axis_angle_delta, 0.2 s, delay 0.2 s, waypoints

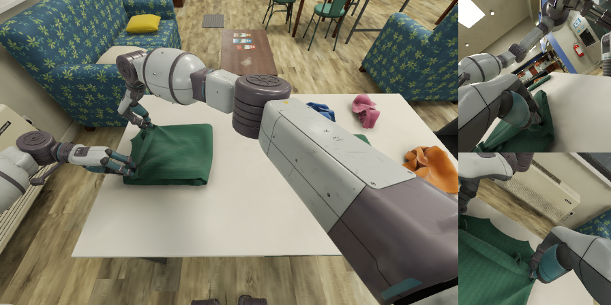R 731 352 859, 0 -26 -97, 1 97 -26, 0, tips 22 45 154, 30 65 155, 5 63 155. L 501 351 860, 0 -58 -82, 0 82 -58, 0, tips 21 -48 154, 30 -66 156, 6 -65 154. Base. Head 0 55. Camera 193 -1 1421, 57 0 -82, 0 -100 0

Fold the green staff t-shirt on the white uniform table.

right position: 0.0 0.2 -0.2; rotation: 1.00 0.00 0.01 0.6; thumb: 0.1 2.0 -0.7; index: -0.1 -1.2 -0.5; middle: 0.2 -0.6 -0.3
left position: 0.0 0.2 -0.2; thumb: 0.2 -2.0 -0.7; index: -0.1 1.6 -0.7; middle: 0.0 0.5 -0.2
base: -0.1 0.0 0.0
head: 0.0 -0.1
